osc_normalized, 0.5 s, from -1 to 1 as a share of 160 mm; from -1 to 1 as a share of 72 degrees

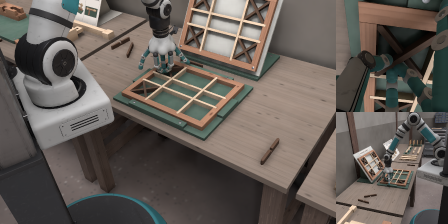R 481 228 39, 0 5 -100, -41 -91 -4, 5, tips 0 -12 146, 95 -31 143, 6 7 146, -6 8 146, -89 -29 145. Base. Camera -15 -822 769, 33 70 -63, 87 -48 -8

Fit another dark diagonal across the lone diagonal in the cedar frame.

[0.000, -0.003, -0.024, -0.003, -0.003, 0.001, 1.00, 0.000, -0.056, 0.044, -0.015, 0.003, 0.018, 0.029, 0.051, 0.043, -0.025, 0.044, 0.031, 0.000, 0.000, 0.000, 0.000, 0.000, 0.000]
